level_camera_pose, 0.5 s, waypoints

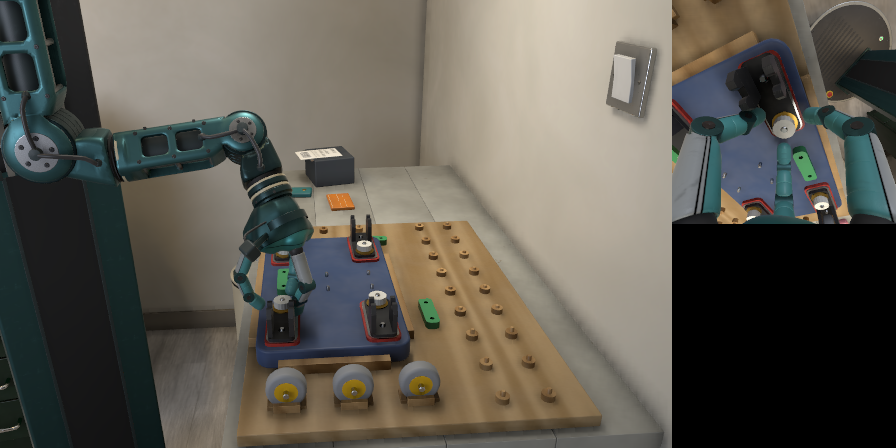R -87 445 756, 0 100 0, -66 0 75, 49, tips 0 -33 152, 29 17 152, -28 16 152. Base. Camera 1323, -1 40 92, 100 1 0
R478611439500600500434500575049t500500500i500500500m500500500 B500500500

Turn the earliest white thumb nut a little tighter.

R490603439500600500420500560050t500500499i501500500
